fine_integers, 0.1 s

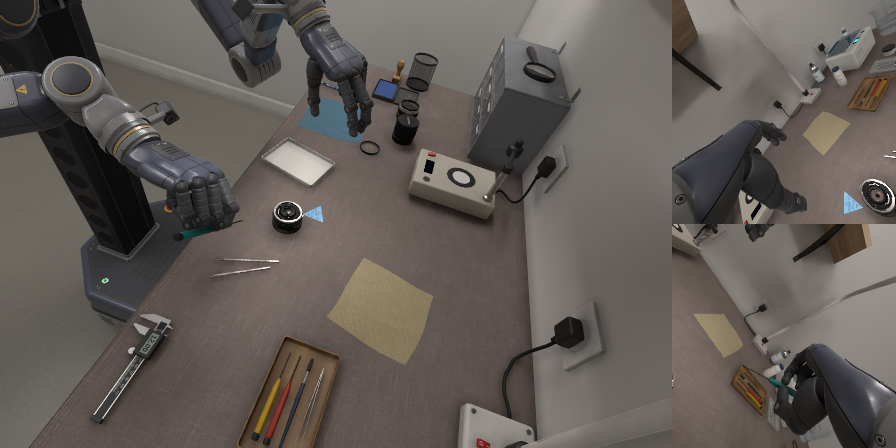R 487 -339 185, 45 -37 -81, 89 10 45, 0, tips 18 37 107, 19 54 108, 7 45 63, -10 43 56, -22 42 51. L 573 -80 251, 23 -5 -97, -86 45 -23, 85, tips 15 3 124, 24 -97 125, 6 -97 125, -10 -40 66, -21 -39 60. Camera 685 -605 596, -8 65 -75, 94 30 16
48714,-33935,18501,17727,17874,759,0,1792,3692,10687,1891,5421,10825,675,4464,6309,-1000,4328,5610,-2162,4210,5075,57251,-7988,25129,-15398,25305,-2443,8530,1520,349,12445,2407,-9670,12538,604,-9693,12525,-963,-4044,6627,-2133,-3940,5982

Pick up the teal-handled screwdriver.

48705,-33942,18498,17727,17876,759,0,2062,5796,9346,2368,3350,9139,672,4467,6301,-1019,4257,5682,-2122,4214,5064,56257,-11344,24158,-14124,25951,-2692,8530,1531,353,12442,2413,-9688,12535,607,-9694,12525,-968,-4070,6626,-2148,-3956,5991
